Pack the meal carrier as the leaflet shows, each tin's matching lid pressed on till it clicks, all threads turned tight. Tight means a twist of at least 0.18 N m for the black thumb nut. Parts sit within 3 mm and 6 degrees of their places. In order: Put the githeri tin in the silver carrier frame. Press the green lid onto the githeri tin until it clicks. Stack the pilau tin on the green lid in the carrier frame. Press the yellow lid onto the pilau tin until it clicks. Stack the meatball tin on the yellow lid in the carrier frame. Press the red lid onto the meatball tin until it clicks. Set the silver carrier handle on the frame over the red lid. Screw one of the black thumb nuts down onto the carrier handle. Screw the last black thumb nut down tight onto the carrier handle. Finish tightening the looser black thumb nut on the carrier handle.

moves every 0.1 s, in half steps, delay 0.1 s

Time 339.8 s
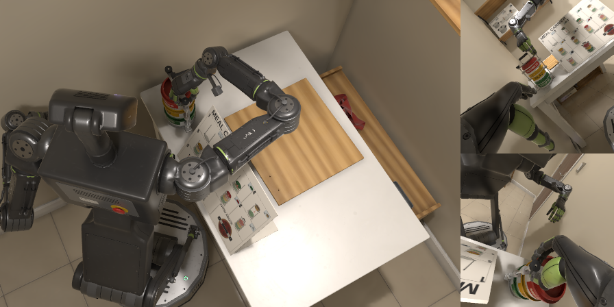C567 R477859446500600500403500474019t514530624i524564625m506564626r490543556l478542551e549797403 L385878427535593513413537467096t515512623i521394624m504394625r487393622l472396602e352860345

R501498498t499498500i500502500m500502500
Rt499496500i499504500m500504500r500499500
Rt500496500i499504500m500504500
Rt500497500i500503500m500503500
Rt501498500m500502500r500500503l500499503
Rt502499500i501501500m501501500r500499503
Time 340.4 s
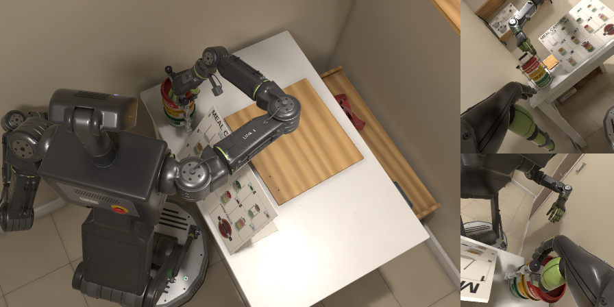C567 R477859447500600500403500474029t513525624i523568625m505569626r490542556l478542551e549797403 L385878427535593513413537467096t515512623i521394624m504394625r487393622l472396602e352860345

R500498497500476500500i500501500r500499507l501498506e484498518
R500498497500434500500i500501500
R497500500502406501500l500500503e439504562
R497500500500396500500r500500502l500500502
R497498500501394498500r500500502l500500502
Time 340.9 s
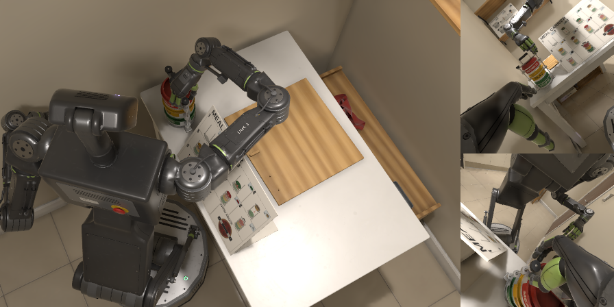C567 R477859447500600500428500431030t515524624i524569625m506570626r490540564l478540557e542798410 L386878427535593513413537467096t515512623i521394624m504394625r487393622l472396602e352860345

R498498499501394498500r500500502e426494553
R500498497500416500500
R500498497500458500500
hold
hold
